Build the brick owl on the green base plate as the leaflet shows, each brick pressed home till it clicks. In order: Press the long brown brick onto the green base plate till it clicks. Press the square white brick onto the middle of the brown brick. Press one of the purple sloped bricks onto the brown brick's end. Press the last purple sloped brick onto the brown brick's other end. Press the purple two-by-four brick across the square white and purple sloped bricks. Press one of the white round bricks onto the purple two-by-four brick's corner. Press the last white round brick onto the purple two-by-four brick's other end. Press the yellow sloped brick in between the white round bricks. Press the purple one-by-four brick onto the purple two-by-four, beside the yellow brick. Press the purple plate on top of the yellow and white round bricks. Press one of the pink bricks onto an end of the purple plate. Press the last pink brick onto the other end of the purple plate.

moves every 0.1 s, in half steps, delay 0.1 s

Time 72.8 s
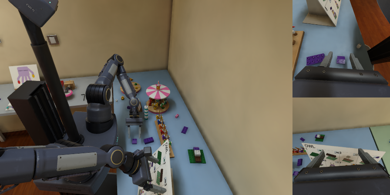C538 R512667339570571512517500401110e411587298 L478736442500571429400500500056e444646534

L497538495
L499536497502502501500
L498530499
L498522499
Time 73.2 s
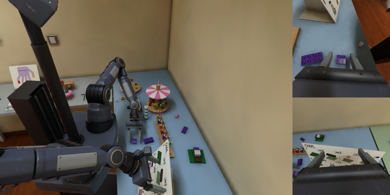C538 R512667339570571512517500401110e411587298 L478744442500571429400500500056e447651534

hold
L500502500
hold
L500500500500498500460
L498498499500500500460
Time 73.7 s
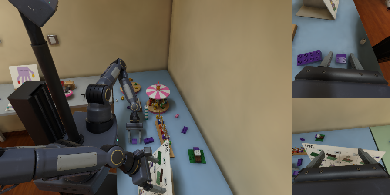C538 R512667339570571512517500401110e411587298 L478747442499571430400500501056e448653534

L498498499500500500460e491506501
Le491504503
hold
L498500499500500500460
